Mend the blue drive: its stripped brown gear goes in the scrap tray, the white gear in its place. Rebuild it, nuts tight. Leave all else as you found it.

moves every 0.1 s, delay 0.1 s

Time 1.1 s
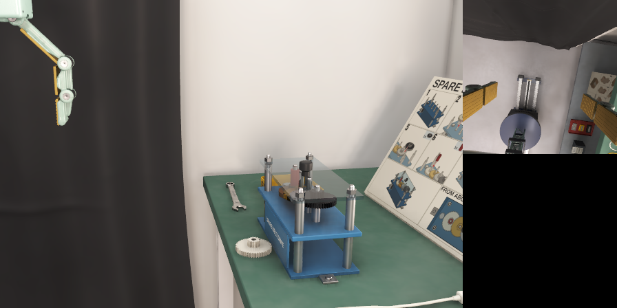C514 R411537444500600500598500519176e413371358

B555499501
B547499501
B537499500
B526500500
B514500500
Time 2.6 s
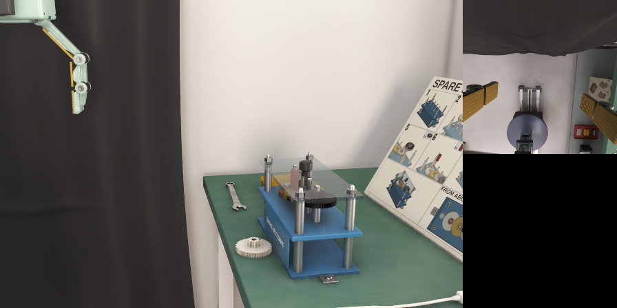C514 R413537468500600500600500496162e412371381

R554500501500537500460
R559500501500537500460
R560500501500537500460
R561500501500537499460
R561500501500537498460
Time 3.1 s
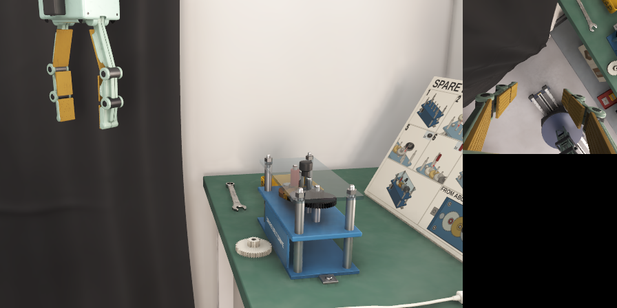C514 R443537468498600500575501434090e429373382

R560500501500536498460
R560500501500536498460
R561500501500537498463
R561500501500537498500
R561501501500537498500
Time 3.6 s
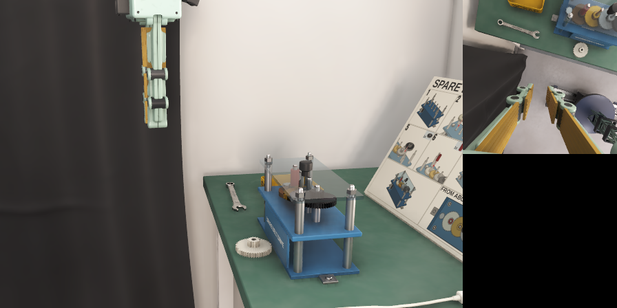C514 R474536469499600500518500402024e446377383

R560501501500537498500
R560501501500537498500
R561500501500537498500
R560500501500537498500
R554502502500536498500
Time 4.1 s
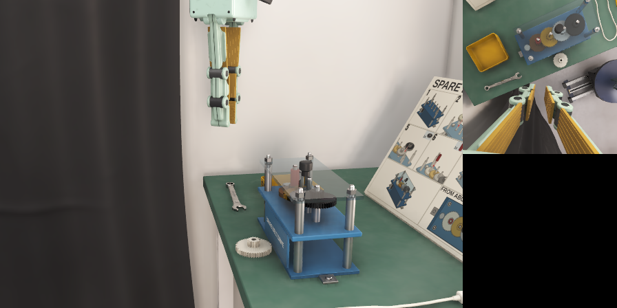C514 R505537470499600499452499412024e463385383

R545504501501534498500
R531509501501524498500
R517512500500513498500
R506510501500505498500
hold
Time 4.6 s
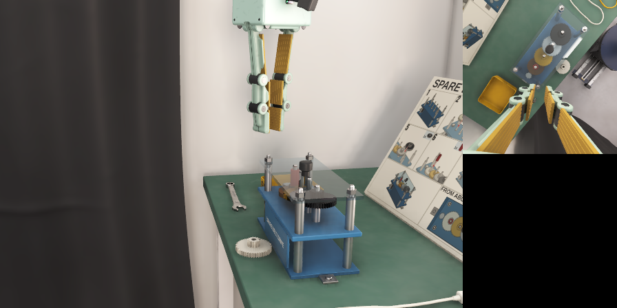C514 R519541471499600499423499436024e472391385

hold
hold
R499504502
R499508503
R499519504
